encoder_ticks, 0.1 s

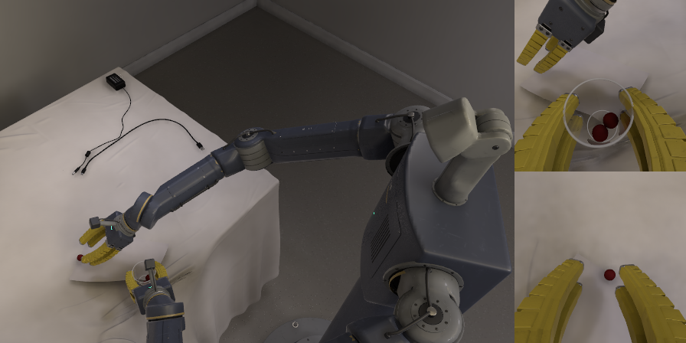R joints 60 10 -81 55 44 -34 -135, 835 23 68, 68 38 -63, 48 -88 0, 41. L joints 78 34 -122 96 -15 -18 -73, 651 60 92, 51 -65 -56, -79 -62 0, 46. Camera 349 589 1288, 4 -63 -77, -98 -19 10
2729,2162,1123,2674,2544,1666,516,41,2932,2432,665,3141,1883,1841,1221,46

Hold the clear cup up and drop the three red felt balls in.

2718,2133,1120,2590,2505,1762,483,40,2932,2432,665,3141,1882,1841,1221,43
